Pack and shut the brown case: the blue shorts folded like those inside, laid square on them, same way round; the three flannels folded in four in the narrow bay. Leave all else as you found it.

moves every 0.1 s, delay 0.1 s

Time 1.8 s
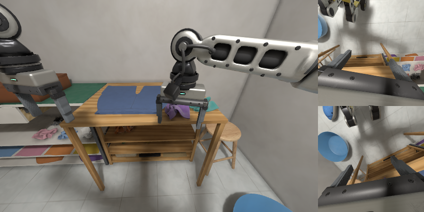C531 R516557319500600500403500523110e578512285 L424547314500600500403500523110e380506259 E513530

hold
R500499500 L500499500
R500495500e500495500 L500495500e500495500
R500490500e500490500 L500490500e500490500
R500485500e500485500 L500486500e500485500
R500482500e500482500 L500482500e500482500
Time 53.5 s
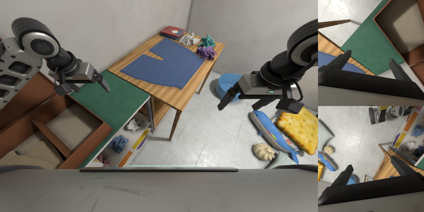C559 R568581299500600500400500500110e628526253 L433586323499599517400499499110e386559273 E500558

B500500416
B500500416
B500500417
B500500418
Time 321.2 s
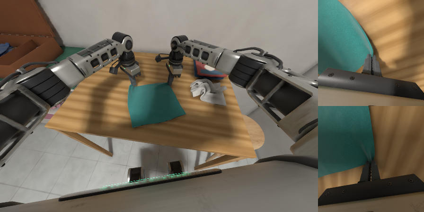C556 R516612368487599492478505597004e565549315 L465606361500600500431500572003e428549299 E492555

hold
hold
hold
R500503500
hold
hold
R500502500
hold
hold
R500503500
hold
hold
R500502500
hold
hold
R500503500
hold
hold
R500502500
hold
hold
hold
R500503500
hold
hold
hold
R500502500
hold
hold
hold
R500503500
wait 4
R501495498 L500501498500501500500
R501488496501500500500 L501500495501502501500
R502483494503500500500 L502494492502503502500
R503481493504500500500 L503487490502504502500
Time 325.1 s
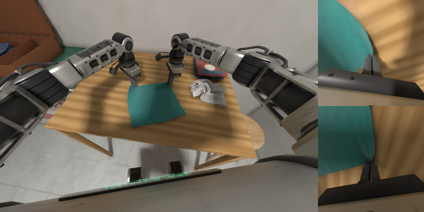C556 R516609367487599493478504597004e567548315 L466605359499600501432498574003e427550298 E492555

R502481492503500500500 L502484490502505502500
R502482492503500500500 L502484490502505502500
R503484491504500501500 L502484489503505502500
R503486489504500501500 L504484487503506502500
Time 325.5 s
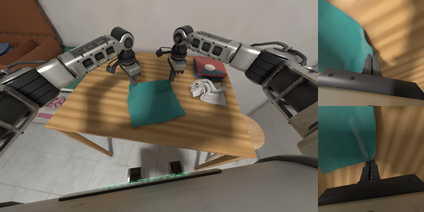C556 R517601363487599499478498597004e575546314 L467598354496600505438493578003e422549297 E492555

R503487489504500500500 L504485486503506502500
R503487489504500500500 L503486486503506502500
R503487489504500501500 L503486486503506503500
R503487488505500501500 L504486485503507503500
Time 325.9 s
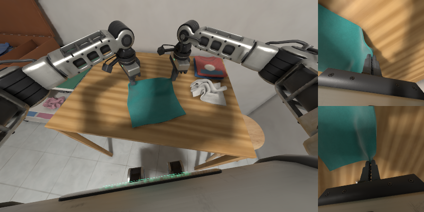C556 R518595358487599506478491597004e582544311 L468592348494599511445487583003e418547296 E492555

R504489487505500500500 L504488484504507503500
R504492486506500500500 L504491482505508503500
R504494485506500501500 L504493481504508504500
R504494484506499501500 L505493481504508504500e495495499
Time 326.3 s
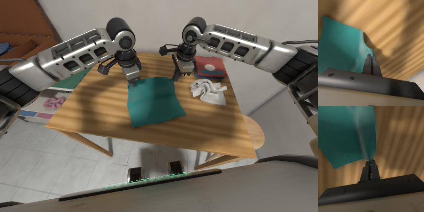C556 R520590352486598515478482596004e589542308 L470587341491598519456479587002e414546295 E492555

R504494485506499500500 L505493481505508504500e495494499
R504494485506500500500 L505494481504508503500e495494499
R504498485506500501500 L505498482504508503500e495493499
R504503485506500501500 L505503482504509504500e494492499
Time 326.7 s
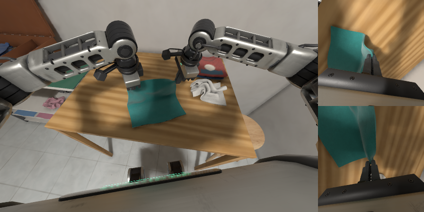C556 R522587345485596524477473594004e596541305 L472584332488596527468470590002e412543294 E492555

R504505485506500500500 L504505482504508504500e498494500
R504504485506500500500 L504505482504508503500
R504504485506500501500 L505505482505508503500
R504505486506500501500 L505506482504508503500
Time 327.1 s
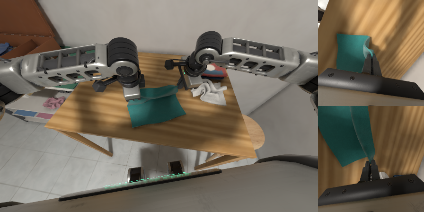C556 R524589339484593533478464591004e601543301 L474586324487593535481463591002e410541294 E492555

R504507487505500500500 L505509483503506503500
R504510488503500500500 L504512484503505502500
R503512488503500500500 L503513485502504502500
R503512488503500500500 L503513486502504502500
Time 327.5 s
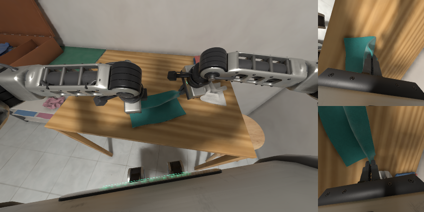C556 R525593333484590540478458588004e605544297 L476590317487590541491457590002e411543293 E492555

R503511488503500501500 L504513485503504502500
R504512488503500501500 L504513485502504502500
R503514490 L503515488501503501500
R502516493 L502518491
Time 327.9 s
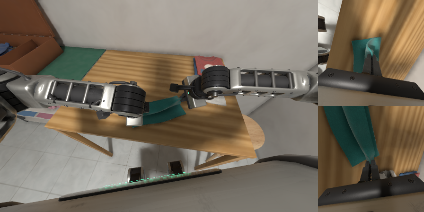C556 R527598328483588544478453586004e607547293 L478596310487588545497454589002e413547294 E492555

R502517494 L502519492
R502516494 L502519492
R502516493 L502519492
R502516493 L502517492
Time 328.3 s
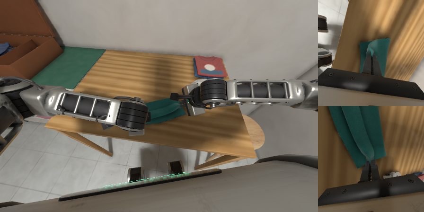C556 R527604325483588544478453586004e608550291 L478604307488588545498454589002e414552292 E492555

R501509496 L501510495
R500503499
hold
hold
hold
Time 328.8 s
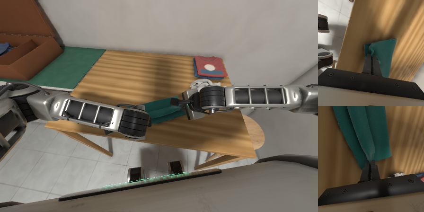C556 R528609323483588544478453586004e608552290 L479608305488588545498454589002e415555292 E492555

R500500500500500499512 L500500500500500500513
R500499500 L500499500
R500497500500500500514 L500497499500500500519
R501495497 L501495497
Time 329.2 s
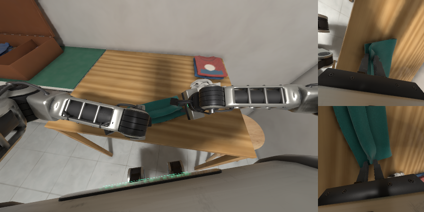C556 R528608323484589544478454586029e608552290 L479608305488588545497454589028e415555292 E492555

R503494493 L502494494500500500503
R502489493 L502489494e505492505
R501484495500500500505 L502484495e505485508
R501482496 L501483496e504479509
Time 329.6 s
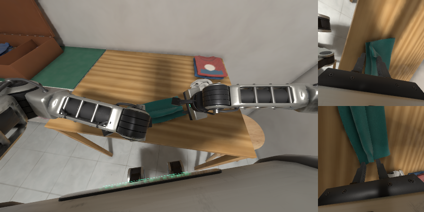C556 R529605321484588544478454586030e609551290 L480605303488588545497454589033e416553293 E492555

R502483497 L499483497500499500504e503477508
R507487497497501499500 L491487501498494498500e493478502
R512490497494502499503 L482492506495488496500e480481495
R513491497493503498500 L478494509495486495500e473487490
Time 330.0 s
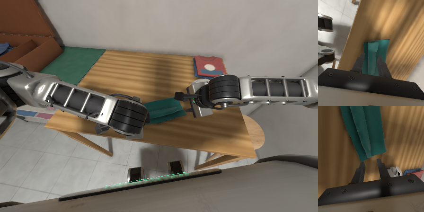C556 R531598319485590541479456587038e611547289 L477597302487590542491456589037e415544296 E492555

R514491497493504498500 L478494509495486495505e474491488
R514492496493504498500 L477494508494486495500e476494486
R514491497494503498504 L478494508495486495500
R514491497493503498500 L478494509495485495500
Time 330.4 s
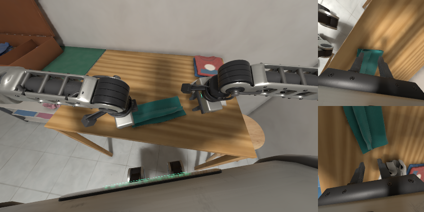C556 R536594318488594533482465592038e614543287 L468595306486593533471464589042e404539290 E492555

R514491497493504498500 L478494509495485495504
R514492497493504498500 L478494508495486495500
R514491496493503498503 L478494508495486495500
R514491496493503498500 L479494509495486495500
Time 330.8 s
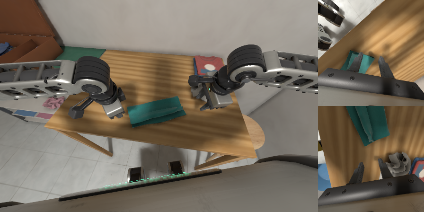C556 R543589316493597522487477596045e616539284 L457592310488597521446476581046e395538283 E492555

R514491497493504498500 L479493508495486495504
R514491497494504498500 L479493508495486495500
R514491496494503498503 L479494509495486495500
R514491496493503498500 L479494509495486495500
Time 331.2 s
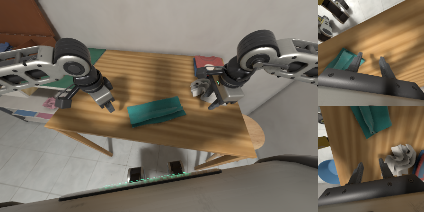C556 R549586315496599514491486599045e618536282 L449589313491599512430485570050e388537277 E492555

R514491497493504498500 L479494508494486495504
R514491497493504498500 L479493508495486495500
R513492497494503498500 L481493508495487496500
R508495498496502499500 L488496505497492498500
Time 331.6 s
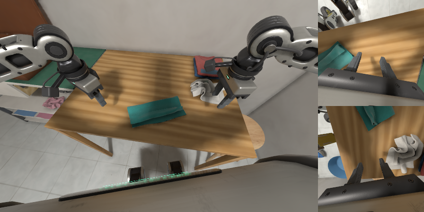C556 R555582313499600503496497600048e620534279 L440586317498600503416497554054e384536271 E492555

R503498500498501500503 L496499502
hold
L500500500500500500500
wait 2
R490506506500498500493e493500512 L510505501500506499493
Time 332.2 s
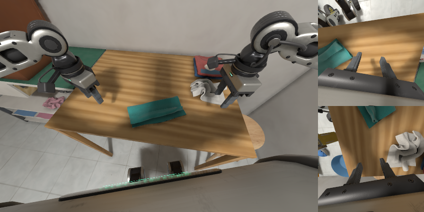C556 R557580313500600499498501600051e620534279 L437585318500600500412500548054e383535270 E492555

R479512512499496499486 L520509502499513499487e510503513
R476513515498495499500 L523510503498515499500e512501516
R476513514498495500494 L523510503498515499493e513502516
R476513514498496500500 L523509502498515499500e515506516
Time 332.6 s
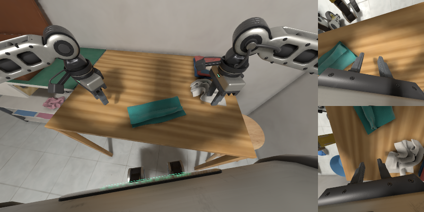C556 R550584317501600498493502600037e615535287 L443588319501600498421502561041e387536275 E492555

R476513515498496500494e479510522 L523509502499515499493
R477513514499495500500e478511520 L522510503499515498500
R477512514499495500494e477509519 L522510503499515498493
R476512515498496500500e476510518 L523509502499514499500
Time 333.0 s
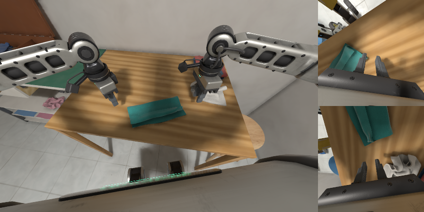C556 R540590323502600495486505599025e605540298 L454592320502600495437505578027e393539282 E492555

R476513514498496500493e477509516 L523509502498514499493
R477513514499495500500 L523510502498515498500
R477512515499495500496 L522510502499515498495
R476512514498496500500 L522509503499514499500
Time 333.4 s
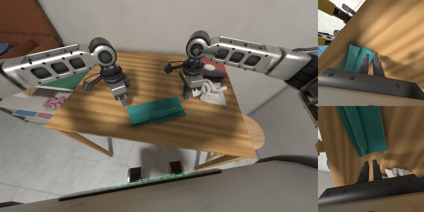C556 R530595329502600492480508598012e594543305 L462596321502600492454508588013e401542288 E492555

R478512513499496500500 L521509502499513499500
R487514508 L513512500499508499500
R496515501500499500500 L504514499500503500500
R500515498 L501515499
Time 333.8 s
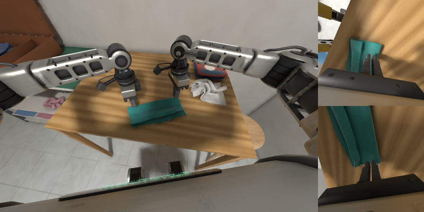C556 R521601335503599490474511596006e584546310 L472601322503599490473511596005e408544292 E492555

R501514499 L501515499
R501514499 L500515499
R501514498 L500513498
R502509493 L502508493
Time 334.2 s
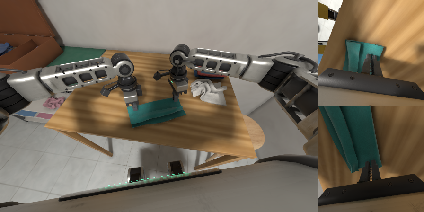C556 R521608334503599490474511596006e584549309 L472608321502599490474510596005e409548291 E492555

R503503489 L503503489
R504501487 L503500487e497498499
R504501487 L503500487
R504501486 L504500487
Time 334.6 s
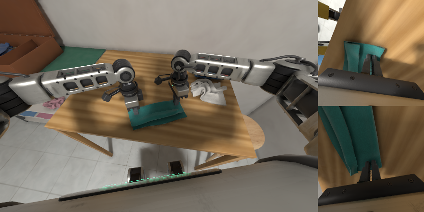C556 R521610331503599490474510596006e586550308 L473610318502599490474510596005e408549290 E492555

R504501486 L504501487
R504500486 L503500487
R504501487 L503500488
R502501492 L502500493
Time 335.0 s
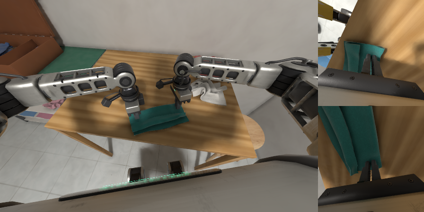C556 R523610325503599490473510596006e589550306 L475610311502599490474510596005e407549290 E492555

hold
hold
hold
R502501494 L502501494
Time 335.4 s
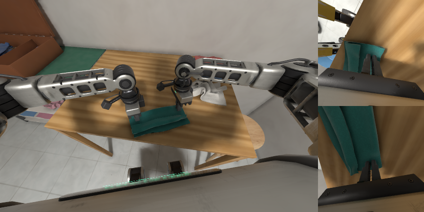C556 R524610323503599490474510596006e590550306 L475610310502599490474510596005e407549290 E492555

R503501489 L503501489
R504501487 L503500487
R504501487 L503500487
R504500488 L504500488
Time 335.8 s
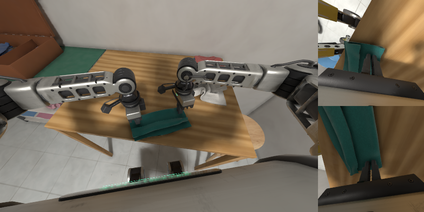C556 R525610318503599490474510596006e592551304 L477610305502599490474510596005e407550289 E492555

R504499488 L503499489
R504499488 L503499489
R503499489 L503499489
R503499490 L503499489
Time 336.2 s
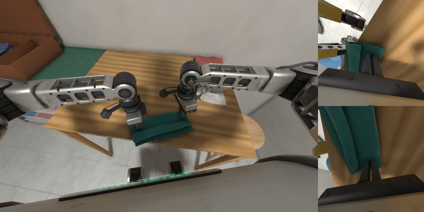C556 R526610313503599490474510596006e595551303 L478610300502599490474510596005e406551289 E492555

R503497490500500500503 L503497490500500500504
R502488492 L502488493
R501479496 L502478496
R501475498 L501474497
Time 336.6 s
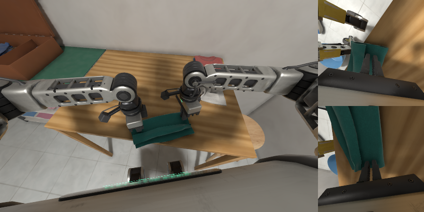C556 R527606309503599490473510596008e596550302 L479606296502600490474510596009e407550289 E492555

R502475498500501500508 L499476498500499500507
R508480499500502500500 L490484504500493500500
R515486501501504500505 L480492510501487501506
R518489503502504500500 L476495513501484501500e480491488
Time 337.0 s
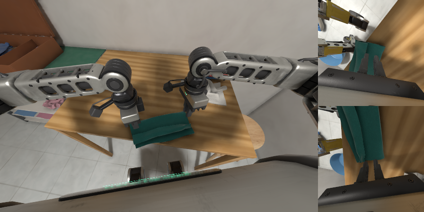C556 R530596309503600491476510597021e599545302 L476597297503600491467510594022e405546289 E492555

R519489503502504500506 L476495513501483501505
R519489503502505501500 L475495513501483502500
R519489503502505501506 L475495513502484502506
R519490502501504500500 L476496512502484501500
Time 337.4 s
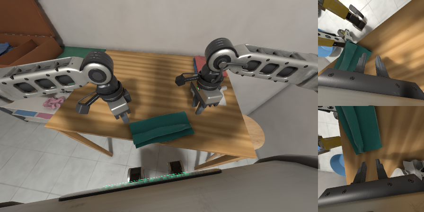C556 R539591310501600494483506598033e606542296 L465595303503600493444507582033e396543284 E492555

R519489503501504500505 L476496512502484501506
R519489503502504500500 L476495513501484502500
R519489502502505500506 L476495513501484502506
R519489503502505500500 L475496512502484501500
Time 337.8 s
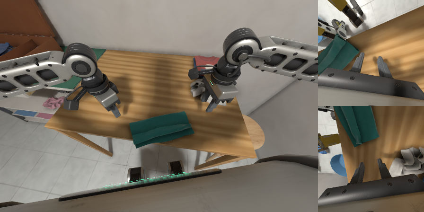C556 R547586311501600496489504599044e613538289 L454593309502600496425504566045e390541278 E492555

R518489503502504500506 L475496512502484501505
R518489502502504500500 L476495513501483502500
R518490502501504500500 L477495512501485502500
R511494502501503500500 L486497507501491501500
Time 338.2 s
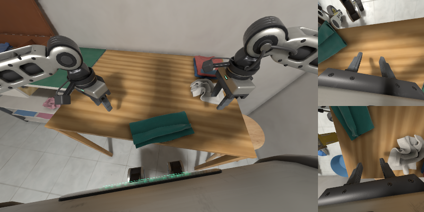C556 R555581312500600499496501600050e619535281 L443591314500600499411501545050e385539273 E492555

R503498501
hold
L500500500
R499500500500501500500
R492502499500506500500
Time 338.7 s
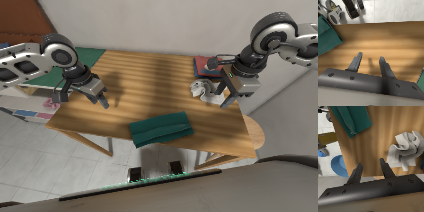C556 R557580313500600500498500600050e620534279 L441590315500600500408500540050e384538271 E492555

R484505498500512500500
R481506498499515500500e491502516
R481505498500516500503
R481504498500516500500
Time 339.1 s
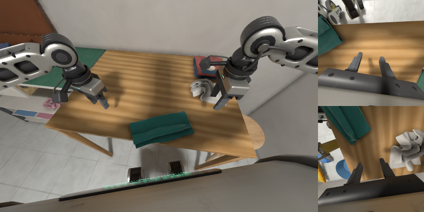C556 R551582312500600500514500599050e617535284 L441590315500600500409500540050e384538271 E492555

R481505498500515500500
R481505498500515500500
R481505498500516500500
R481505498500516500500
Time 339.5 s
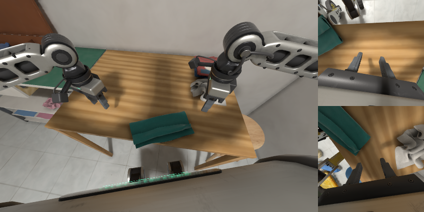C556 R544584311500600500534500594053e611537291 L441590315500600500409500540050e384538271 E492555

R481505498500515500500
R481505498500515500503
R481506498500516501500
R481506498500516501500
